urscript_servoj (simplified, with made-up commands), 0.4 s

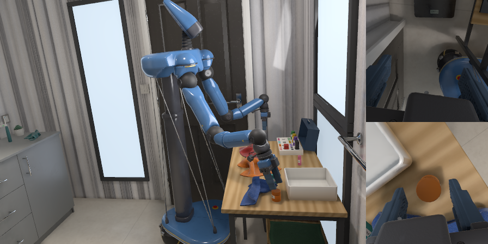R joints 40 34 73 7 -88 -19, 571 -596 81, 32 -12 -94, -34 -94 0, 59. L joints 32 16 96 0 -112 -32, 458 449 36, 0 0 -100, 0 -100 0, 94. Torso joints 649. Base. Camera 625 -1838 712, -34 91 -25, 94 32 -11
right: servoj([0.7012, 0.5992, 1.2673, 0.1185, -1.5402, -0.3353])
right: rq_move(95)
left: servoj([0.5530, 0.2809, 1.6747, -0.0002, -1.9559, -0.5530])
left: rq_move(0)
set_torso([0.649])
set_base([0.000, 0.000, 0.0000])

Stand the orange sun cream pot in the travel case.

right: servoj([0.7008, 0.5897, 1.2095, 0.1189, -1.4732, -0.3430])
set_base([0.000, 0.000, -0.0001])
